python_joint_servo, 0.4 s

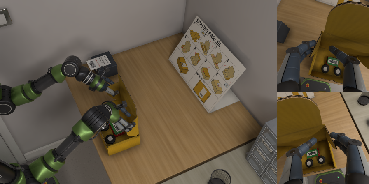R joints -11 6 113 28 -70 99, 626 -96 958, 64 -8 -76, -18 -98 -5, 39, tips 0 -25 145, 12 27 147, -12 35 147. L joints -11 7 112 29 -70 99, 631 90 956, 64 7 -76, 16 -99 5, 37, tips 0 25 146, 12 -25 148, -12 -34 147. Torso joints 616. Base. Camera 330 -824 2121, 26 57 -78, 91 -42 0
right.servo_j([-0.187, 0.109, 1.980, 0.493, -1.225, 1.734])
right.gripper.move(0.039)
right.move_thumb(0.000, -0.025, 0.145)
right.move_index(0.012, 0.027, 0.147)
right.move_middle(-0.012, 0.035, 0.147)
left.servo_j([-0.195, 0.125, 1.957, 0.501, -1.226, 1.726])
left.gripper.move(0.037)
left.move_thumb(0.000, 0.025, 0.146)
left.move_index(0.012, -0.025, 0.148)
left.move_middle(-0.012, -0.034, 0.147)
torso.move(0.616)
base.move(0.000, 0.000, 0.000)

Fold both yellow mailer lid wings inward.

right.servo_j([-0.168, 0.113, 1.982, 0.539, -1.298, 1.644])
right.gripper.move(0.030)
right.move_thumb(0.000, -0.017, 0.146)
right.move_index(0.012, 0.026, 0.147)
right.move_middle(-0.012, 0.034, 0.147)
left.servo_j([-0.174, 0.128, 1.957, 0.554, -1.295, 1.632])
left.gripper.move(0.028)
left.move_thumb(0.000, 0.017, 0.146)
left.move_index(0.012, -0.023, 0.147)
left.move_middle(-0.012, -0.032, 0.147)
